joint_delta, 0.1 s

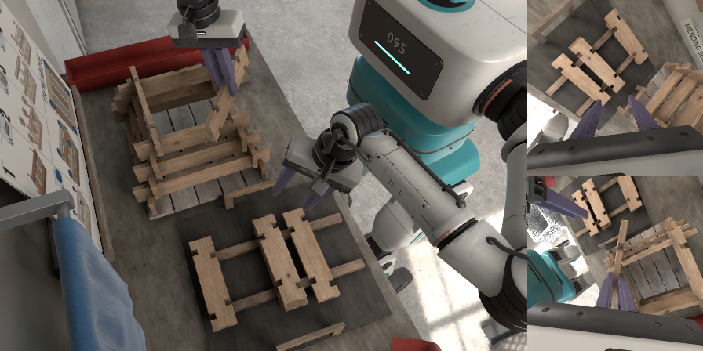R joints 121 42 -106 99 -55 90 9, 413 -161 1080, -14 15 -98, 71 -68 -21, 11. L joints 93 41 -87 127 84 -79 -49, 393 73 976, 21 -22 -95, 65 -69 31, 62. Torso joints 365. Base. Camera 658 411 1709, -27 -47 -84, -87 49 1

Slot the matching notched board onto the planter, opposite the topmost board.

R517524494529461527374489 L491471472481494458620500 B500500500
